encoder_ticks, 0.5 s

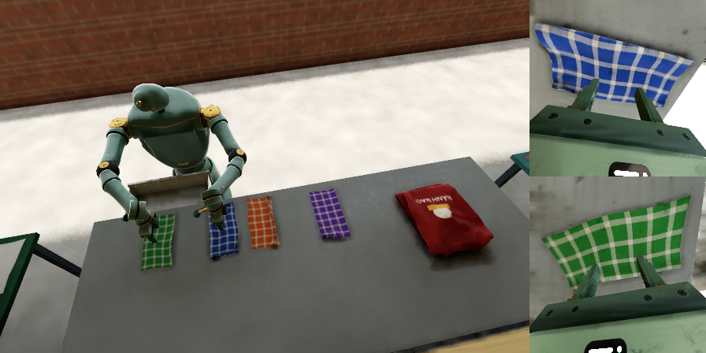R joints 109 5 -94 46 -121 110 96, 671 -81 865, 0 -2 -100, -100 2 0, 64. L joints 95 25 -63 61 118 -132 -10, 664 227 867, -1 1 -100, -100 -1 1, 64. Torso joints 184. Base. Camera 1292 386 1955, -62 6 -78, 16 99 -4
3289,2109,978,2568,669,3294,3144,64,3127,2329,1334,2744,3389,545,1937,64,184,0,0,2048

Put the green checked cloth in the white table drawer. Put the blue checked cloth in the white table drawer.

3251,2094,979,2537,662,3252,3150,64,3089,2314,1347,2720,3314,601,1883,64,184,0,0,2048
